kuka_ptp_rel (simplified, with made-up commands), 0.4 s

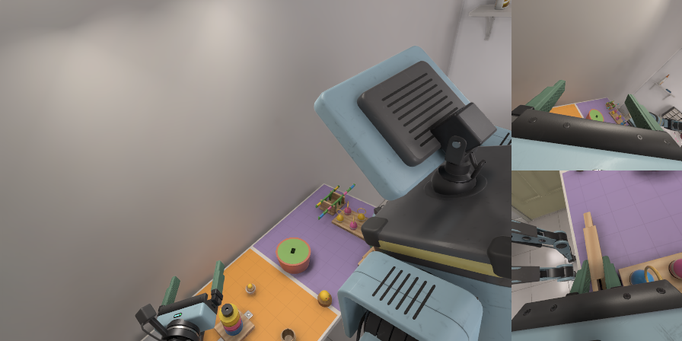R joints 30 61 -45 127 -108 51 -43, 302 -174 19, 4 63 -78, 100 -7 -1, 23. L joints 15 50 45 116 -62 65 -20, 428 420 397, 70 -71 -7, -65 -68 34, 110. Torso joints 440. Base. Camera -16 535 951, 65 -49 -58, -68 -72 -16

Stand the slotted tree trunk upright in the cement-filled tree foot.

R: PTP_REL {A1 2.11, A2 1.59, A3 -0.75, A4 1.97, A5 0.83, A6 0.21, A7 1.95}
R: GRIP(0.4)
L: PTP_REL {A1 0.06, A2 0.07, A3 0.08, A4 0.03, A5 0.05, A6 0.00, A7 0.08}
